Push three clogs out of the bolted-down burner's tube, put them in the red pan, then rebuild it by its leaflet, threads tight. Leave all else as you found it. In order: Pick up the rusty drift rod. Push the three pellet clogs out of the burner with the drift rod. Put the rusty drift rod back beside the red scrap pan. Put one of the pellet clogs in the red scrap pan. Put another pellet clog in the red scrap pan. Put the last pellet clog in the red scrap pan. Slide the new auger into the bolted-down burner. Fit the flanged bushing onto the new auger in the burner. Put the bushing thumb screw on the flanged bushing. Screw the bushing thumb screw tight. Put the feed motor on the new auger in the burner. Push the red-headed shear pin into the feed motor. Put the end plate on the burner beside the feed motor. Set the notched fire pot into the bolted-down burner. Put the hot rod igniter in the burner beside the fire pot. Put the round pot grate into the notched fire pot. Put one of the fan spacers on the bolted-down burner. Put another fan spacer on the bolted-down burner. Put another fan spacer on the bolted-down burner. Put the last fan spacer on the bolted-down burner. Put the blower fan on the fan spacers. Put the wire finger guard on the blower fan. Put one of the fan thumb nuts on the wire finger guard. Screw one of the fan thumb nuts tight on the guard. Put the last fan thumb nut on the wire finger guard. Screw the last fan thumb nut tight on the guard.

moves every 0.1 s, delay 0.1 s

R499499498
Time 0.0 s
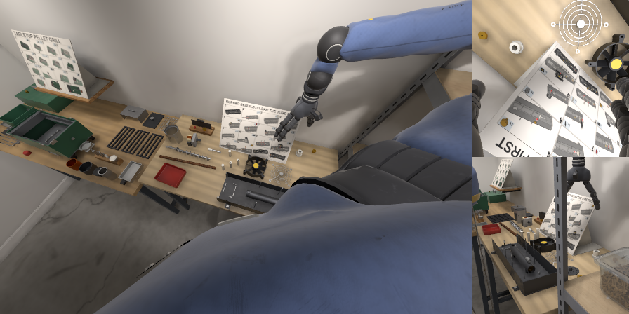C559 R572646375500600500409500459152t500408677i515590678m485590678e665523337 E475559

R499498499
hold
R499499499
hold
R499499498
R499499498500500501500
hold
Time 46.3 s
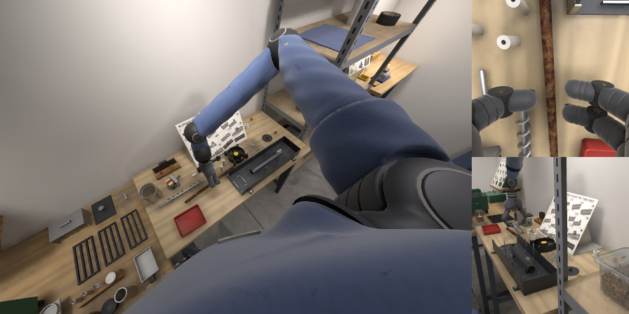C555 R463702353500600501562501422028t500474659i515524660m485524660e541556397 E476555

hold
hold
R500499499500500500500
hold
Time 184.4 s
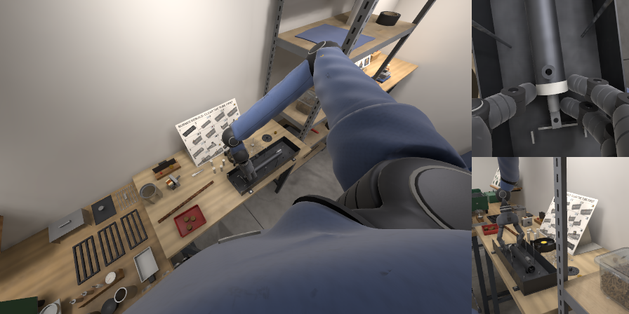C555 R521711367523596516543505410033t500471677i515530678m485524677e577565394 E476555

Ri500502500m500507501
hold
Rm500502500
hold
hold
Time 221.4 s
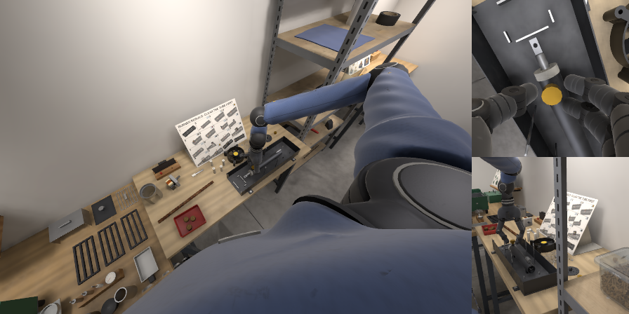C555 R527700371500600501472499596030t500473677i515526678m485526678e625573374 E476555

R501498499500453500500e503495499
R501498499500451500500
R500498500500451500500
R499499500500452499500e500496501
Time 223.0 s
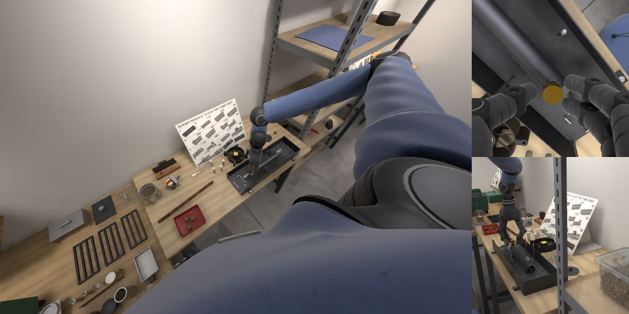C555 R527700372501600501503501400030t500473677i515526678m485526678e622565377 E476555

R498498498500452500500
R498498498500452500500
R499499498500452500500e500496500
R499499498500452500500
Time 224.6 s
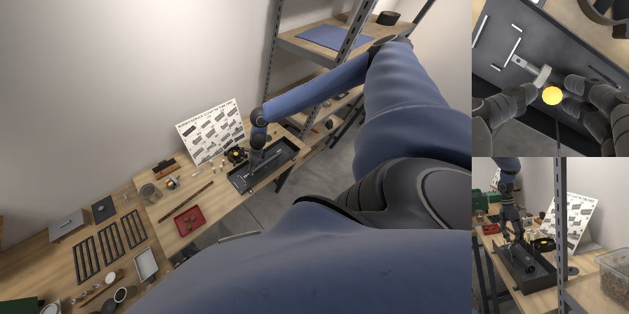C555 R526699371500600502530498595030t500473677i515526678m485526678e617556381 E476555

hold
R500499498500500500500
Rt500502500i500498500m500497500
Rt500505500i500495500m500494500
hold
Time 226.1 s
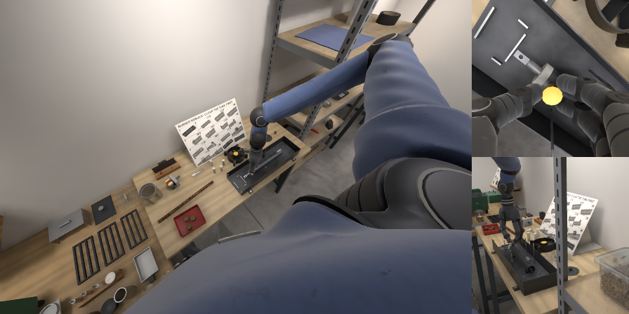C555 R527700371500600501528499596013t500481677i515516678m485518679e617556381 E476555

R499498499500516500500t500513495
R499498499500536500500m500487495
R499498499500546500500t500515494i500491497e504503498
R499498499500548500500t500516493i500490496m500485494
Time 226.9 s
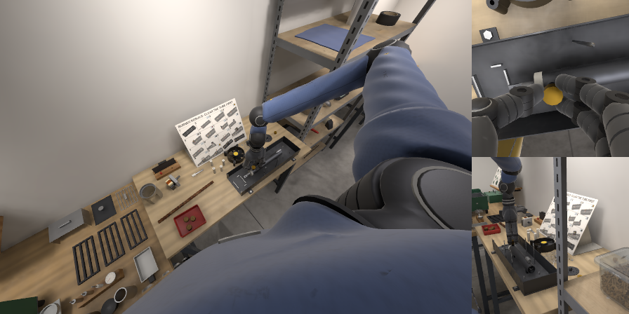C555 R526700371501600500598499521012t500482676i515515677m485518678e619560380 E476555

R499498499500548500500e506504497
R499498499500549500500
R499498499501549500500
R499498499501548500500e506504497
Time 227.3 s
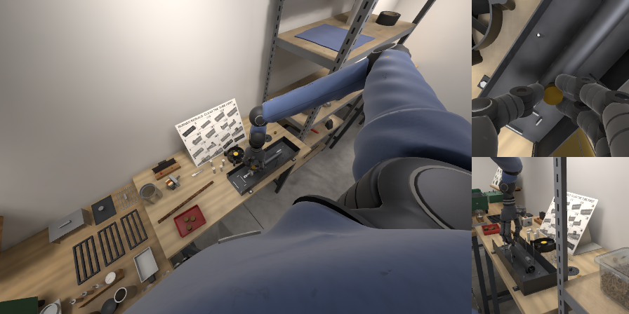C555 R526700372501600500587499451012t500482676i515515677m485518678e620563379 E476555

R499498499501548501500
R499498499501549501500
R499498499500549500500e506503497
R499498499500548500500
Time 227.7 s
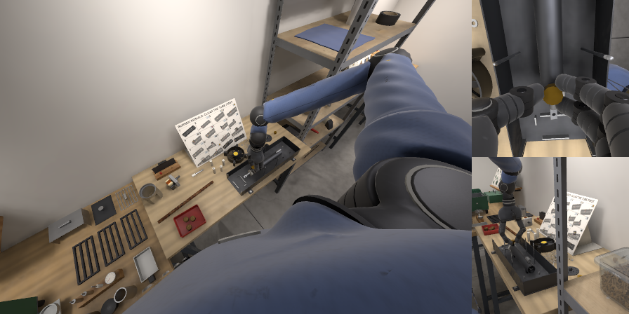C555 R527700372500600501533501406012t500482676i515515677m485517678e621564378 E476555

R499498499501548500500
R499498498501549500500e507505496
R499498498501549500500
R499498499501548500500
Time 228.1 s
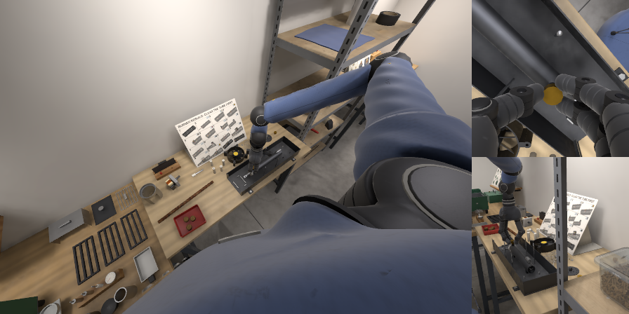C555 R527700372501600500462501407012t500482676i515515677m485517678e623567377 E476555

R499498499501549500500e504504497
R498498499501549500500
R498498499501548501500
R498498499501549501500e505504496
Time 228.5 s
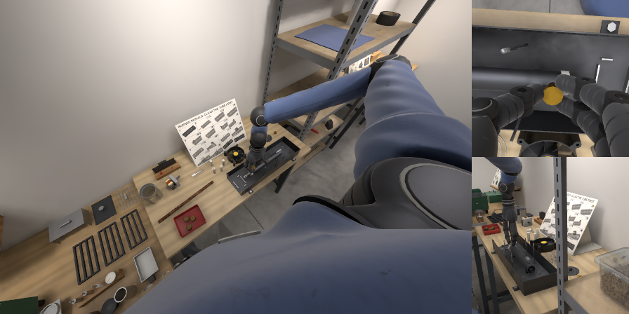C555 R528700371501600501410501455012t500482677i515515677m485517678e624569376 E476555

R499498499500549500500
R498498499500548500500
R498498499501549500500e504504497
R498498499501549500500
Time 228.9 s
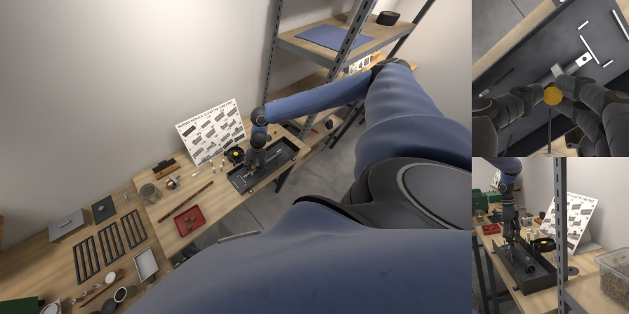C555 R527700371501600500403500526012t500482677i515515677m485517678e625571375 E476555

R498498499501549500500e503503498
R499498499500549500500
R498498499500549500500e504502498
R498498499501548500500
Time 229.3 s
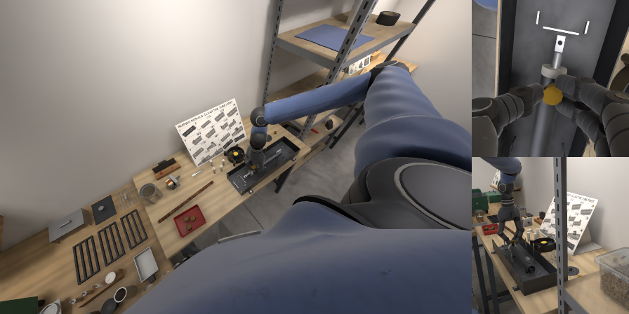C555 R527700371501600500445500584012t500482677i515515677m485517678e625572375 E476555

R499498499501536500500
R499498499500517500500
R500498499500504500500
hold
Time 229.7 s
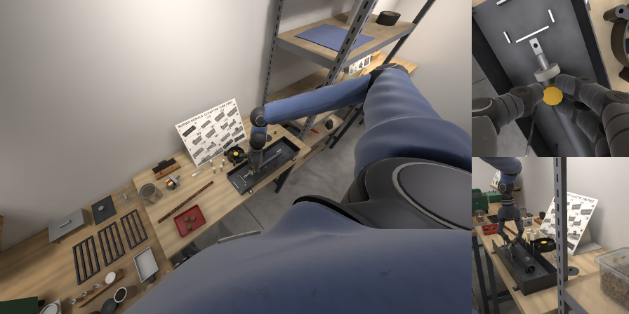C555 R527700371501600500484500599012t500482677i515515677m485517678e625573374 E476555

Ri500490496m500485494
Rt500508497i500495498m500493498
Rt500499500i500501500m500500501
Rt500498500i500502500m500502500
Rt500497500i500503500m500503500
Rt500497500i500504500m500504499
Rt500493499i500508500m500508499
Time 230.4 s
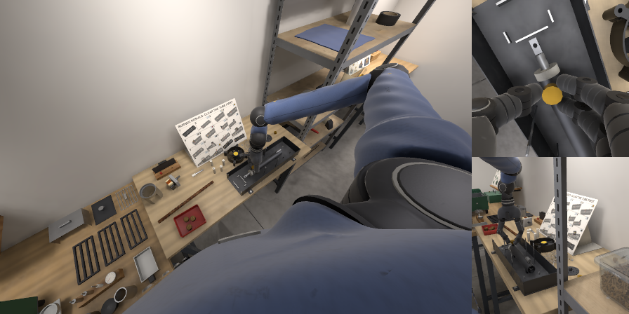C555 R527700371501600501484500599018t500478677i515517678m485520679e626573374 E476555

Rt500495499i500509500m500506499
Rt500496500m500504500
Ri500503500
hold
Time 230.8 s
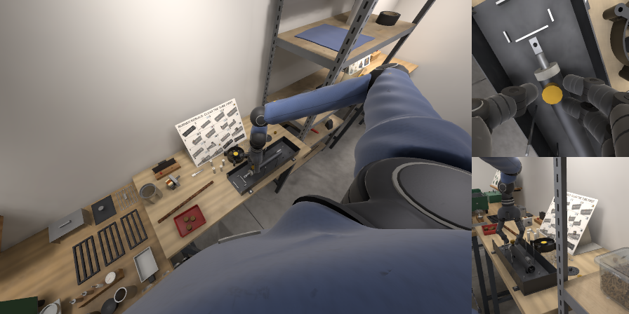C555 R527700371501600501484500599030t500473676i515526678m485526678e626573374 E476555

R499499499500487500500
R500499499500468500500e501495500
R500498499500455500500
R500498499500451500500
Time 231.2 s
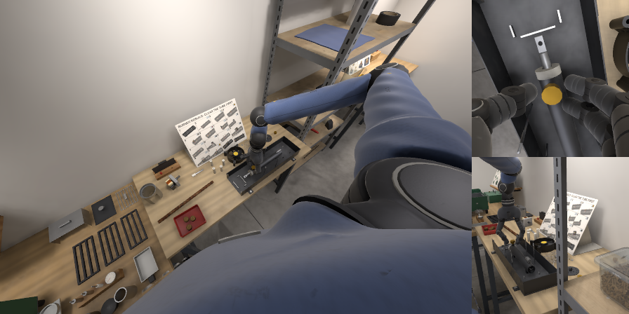C555 R527700371500600501455500589031t500472677i515526678m485526678e625572374 E476555

R500498499500451500500e502496499
R501499500500452500500
R500499500500452500500e501495500
R500499499500451499500
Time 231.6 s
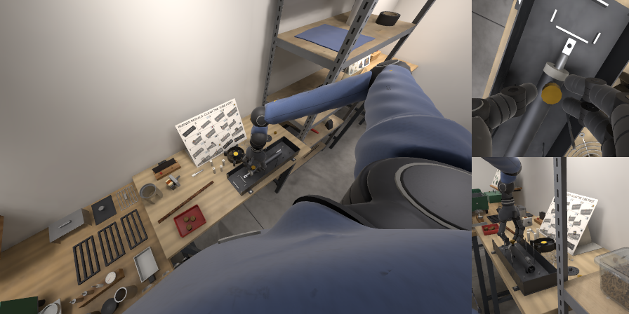C555 R527700371500600501407500537031t500472677i515526678m485526678e625570375 E476555

R499498500500451499500
R499498500500451500500e501495500
R499498500500451500500
R499498500500451500500
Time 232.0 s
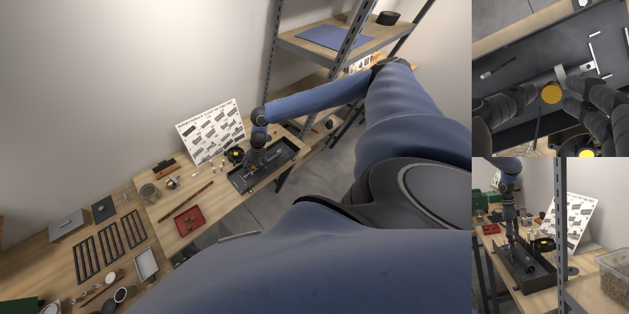C555 R527700372500600501406500465031t500472677i515526678m485526678e624568376 E476555

R499499499500451499500e498495502
R499499499500451499500
R498498500500452500500
R499499499500452500500e500496500
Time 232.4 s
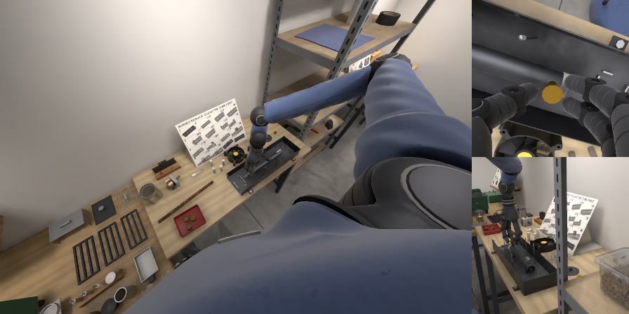C555 R527700372500600501454501411031t500472677i515526678m485526678e623567377 E476555

R499499498500451500500
R498498498500451500500e497493502
R498498499500451500500
R498498499500451500500
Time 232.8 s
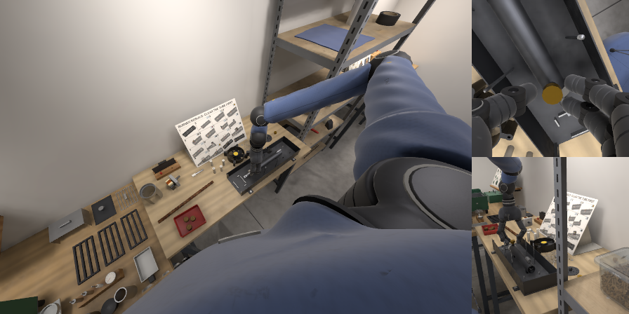C555 R527700372500600501524501403031t500472677i515526678m485526678e621564378 E476555

R499499498500454499500
R499499498500470499500
R499498498500488500500
hold
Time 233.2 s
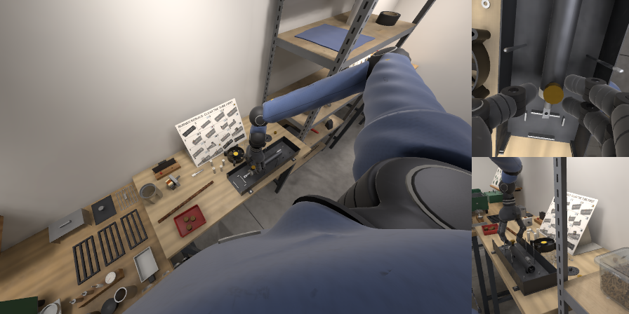C555 R526700372501600501571500430031t500472677i515526678m485526678e621564378 E476555

hold
R500499499t500504500i500498501m500496500
Rt500505500i500496501m500494500
Rt500505500i500496500
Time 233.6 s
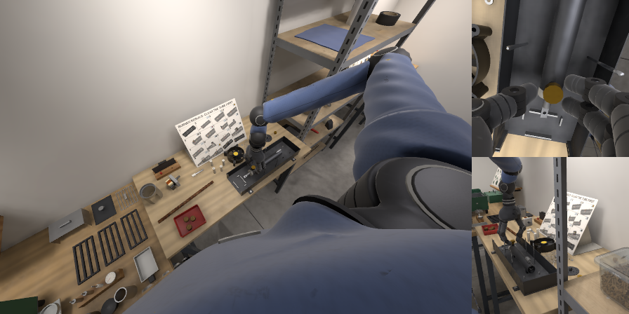C555 R526700372500600501571500430026t500475677i515525678m485523678e621564378 E476555

Rt500505500i500494500m500494500
Rt500505500i500494500m500494500
Rt500505500i500495500m500494500
Rt500505500i500494500m500499500
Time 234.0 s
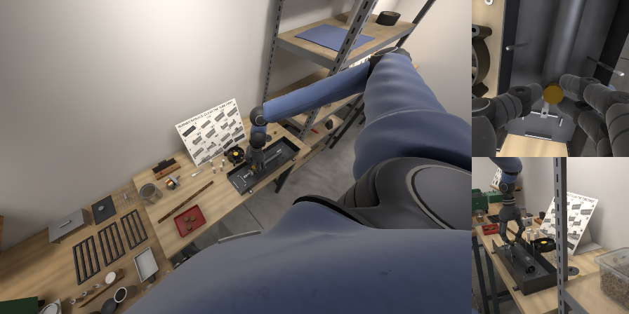C555 R526700372500600501571500430016t500480677i515519679m485518679e621564378 E476555

Rt500503499i500497499m500497499
Rt500509496i500493497m500492497
Rt500513494i500491496m500488495
R499499499500502500500
R500498499501518500500i500491497m500488496e503498499
R500498499501537500500
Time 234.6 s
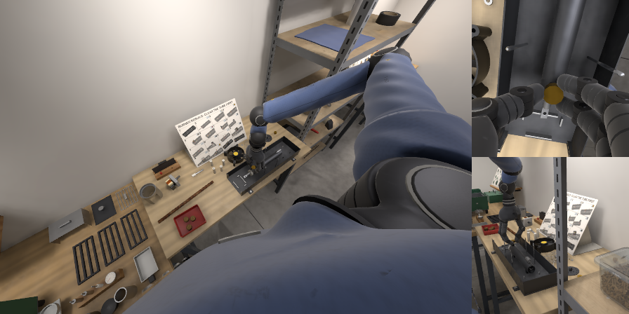C555 R526700372500600500568500427013t500482676i515517678m485517678e621563378 E476555

R500498499500547500500t500513495i500490497m500488496
R500498499500549500500t500515494i500489496m500487495e506506496
R500499499501549500500t500517493i500487495m500485494
R500499498501549500500e506503497
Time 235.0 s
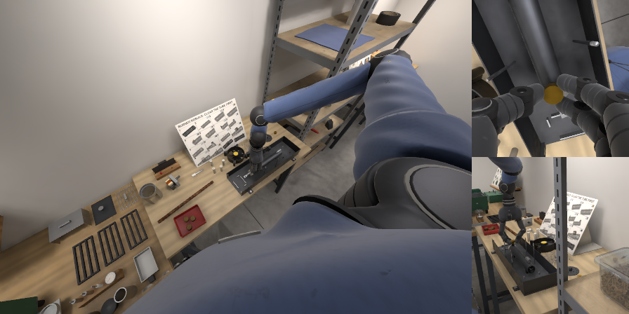C555 R527700372501600501507501400012t500482676i515517678m485517678e622566377 E476555

R500498498501549501500
R500498498500549501500
R500498498500549500500e505506496
R499498498500549500500
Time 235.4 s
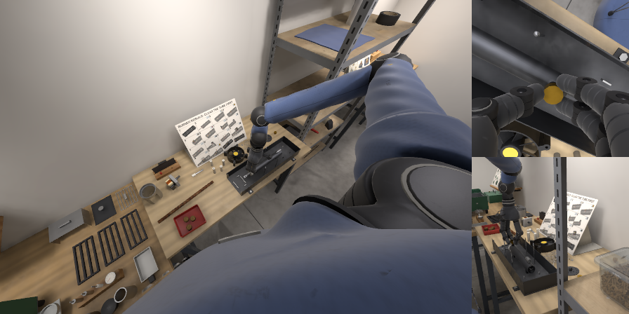C555 R527700372500600501438501421012t500482676i515516678m485517678e624568376 E476555

R499498498501549500500e504504497
R499498498501549500500
R499499498500549500500e505504497
R499498498500549501500
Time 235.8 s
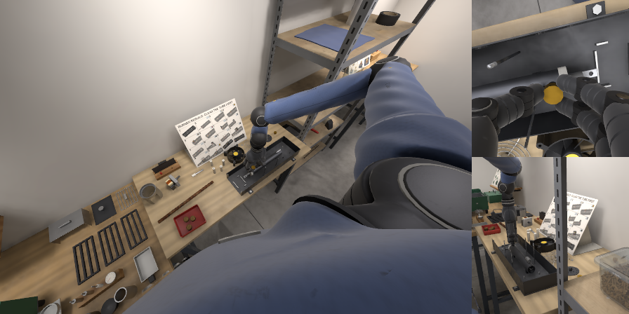C555 R528700371501600501402501482012t500482676i515516678m485517678e624570375 E476555

R498498498500549501500e504504496
R498499498500549500500
R498498498501548500500e503503498
R498498498501548500500
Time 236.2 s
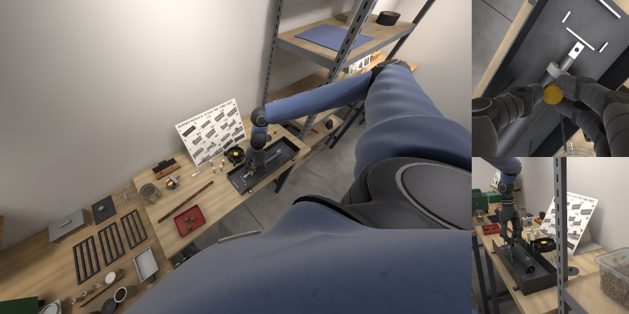C555 R527700371501600501415500552012t500482676i515516677m485517678e625571375 E476555

R498498499500549501500e505503496
R498498499500550501500t500518492i500490496
R500499499500492500500
Ri500495498m500483494
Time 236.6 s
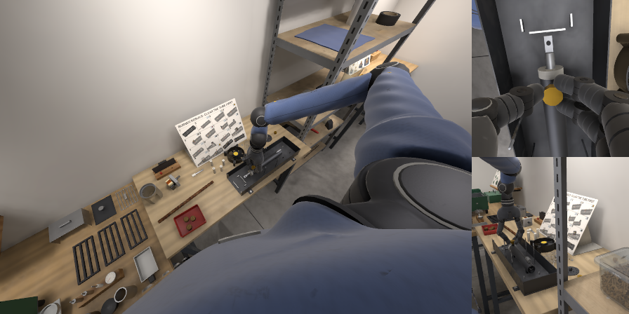C555 R527700371500600501463499593011t500482676i515512677m485518678e626573374 E476555

hold
hold
hold
R501498500501519499500e500499500
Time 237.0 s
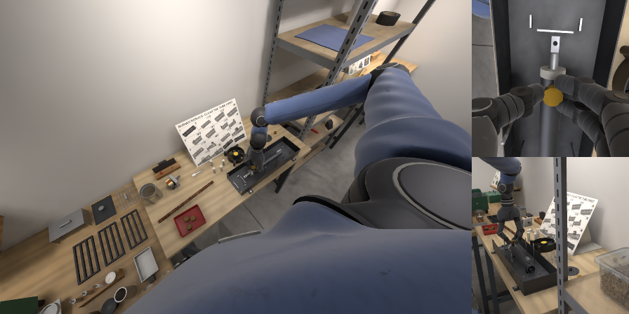C555 R527700370500600501440500580011t500482676i515514677m485518678e626573374 E476555

R500498501501537499500
R500498501501529500500
R501498501500512500500
Ri500496498m500481492
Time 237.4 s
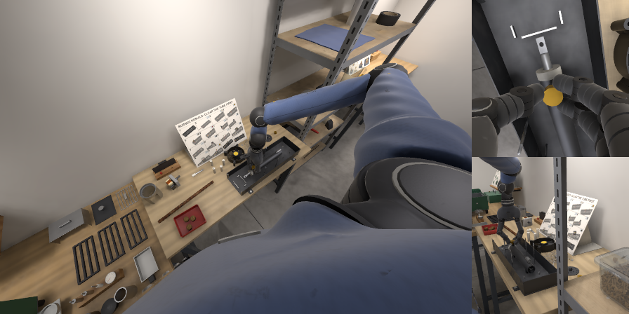C555 R527700370501600501473499596011t500482676i515512677m485519679e626574374 E476555

hold
R499499499500500500500
hold
R500498499
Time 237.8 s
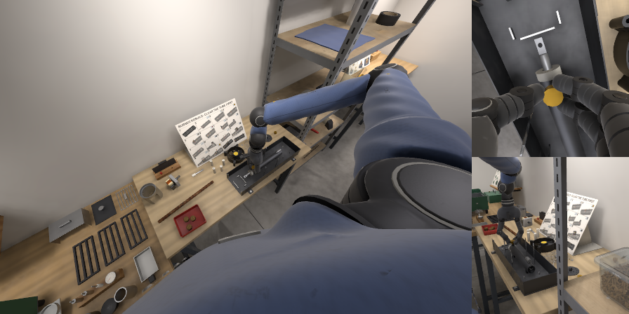C555 R527700370501600501473500596011t500482676i515512677m485519679e625574374 E476555

hold
R499498499500500500500
hold
hold
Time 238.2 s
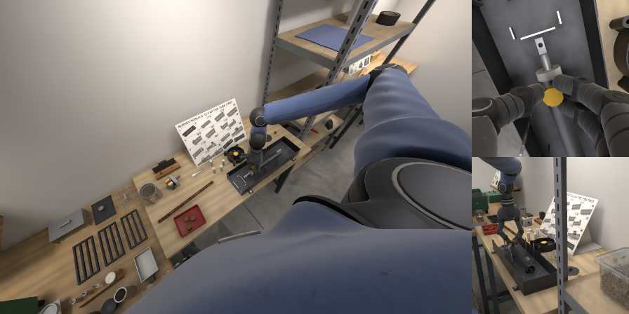C555 R526700370501600501472500596011t500482676i515512677m485519679e625574374 E476555

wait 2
Rt500509497i500498500m500490497
Rt500501500i500500501m500499500
Rt500498500i500502500m500501500
Rt500497500i500503500m500503500
Rt500497499i500505499m500504499
R500499498t500493499i500511500m500507499
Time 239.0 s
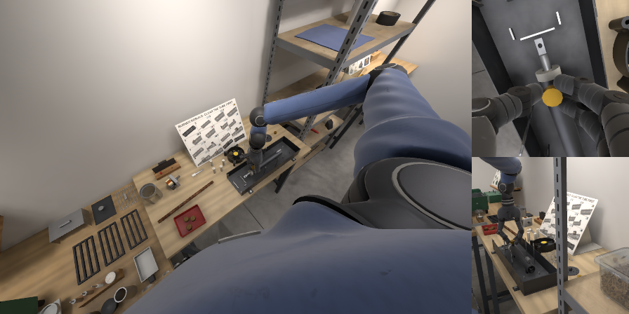C555 R526700370501600501472500596017t500479677i515514677m485522679e625574374 E476555

Ri500513501m500505500
Rt500496500i500509501m500502500
hold
hold
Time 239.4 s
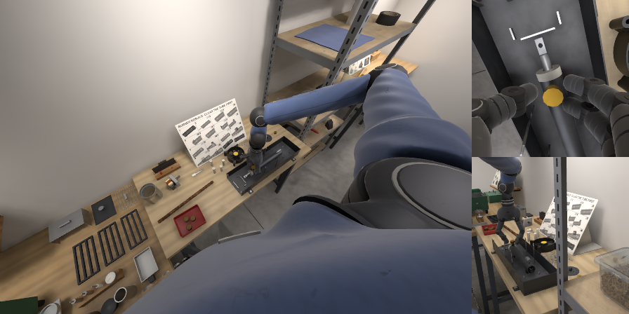C555 R526700370501600501473500596030t500473676i515525678m485526678e625574374 E476555

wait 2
R497489500501497499500t500491501i500509501m500509500
R493480501501492499500t500483501i500517501m500517500
R482483499501481498500t500484500i500516500
R471492497502470497500
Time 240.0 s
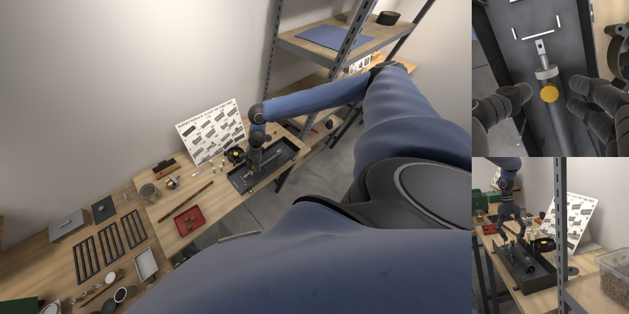C555 R523695371502600502459499591056t500460677i515538678m485539679e621572377 E476555

R463497496502464497500e457501522
R459498495502463497500e452497523
R454497494503463497500e441487526
R449497492503464498500e438487524
